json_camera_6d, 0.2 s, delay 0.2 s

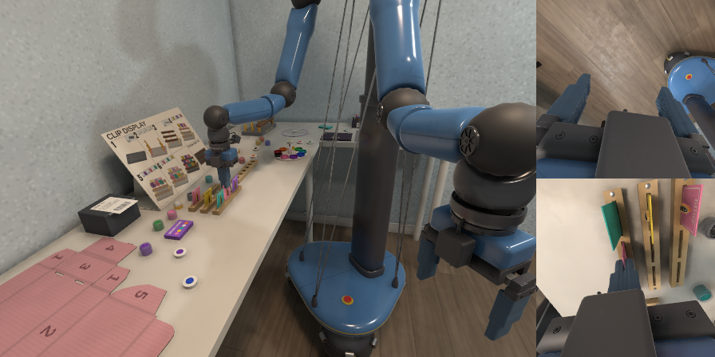R -144 18 938, 7 90 42, -94 -8 32, 1. L 262 161 382, 7 90 43, -34 -38 86, 94. Base. Camera 473, -7 -90 -43
{"right": {"position": [-0.144, 0.018, 0.938], "rotation": [-0.321, 0.421, -0.848, -0.945, -0.079, 0.318], "gripper": 0.001}, "left": {"position": [0.262, 0.161, 0.382], "rotation": [-0.938, 0.206, -0.278, -0.338, -0.380, 0.861], "gripper": 0.094}, "base": [0.000, 0.000, 0.000]}

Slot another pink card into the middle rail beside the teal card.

{"right": {"position": [-0.145, -0.005, 0.928], "rotation": [-0.321, 0.421, -0.848, -0.945, -0.079, 0.318], "gripper": 0.000}, "left": {"position": [0.262, 0.161, 0.382], "rotation": [-0.938, 0.206, -0.278, -0.338, -0.380, 0.861], "gripper": 0.094}, "base": [0.000, 0.000, 0.000]}
